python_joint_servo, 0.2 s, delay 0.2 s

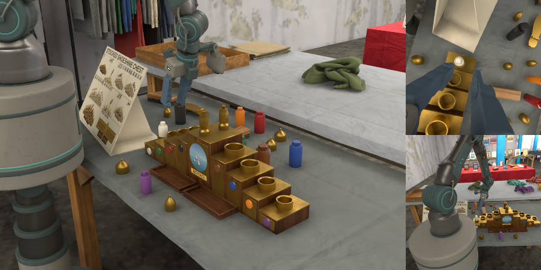R joints 21 41 115 27 37 34, 467 -98 894, -7 32 -95, 98 19 -1, 40. Torso joints 252. Base. Camera -51 -1373 1340, 39 84 -38, 90 -43 -3
arm.servo_j([0.374, 0.724, 2.003, 0.466, 0.654, 0.601])
arm.gripper.move(0.040)
torso.move(0.252)
base.move(0.000, 0.000, 0.000)

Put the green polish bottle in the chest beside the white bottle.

arm.servo_j([0.405, 0.891, 1.638, 0.298, 0.785, 0.765])
arm.gripper.move(0.051)
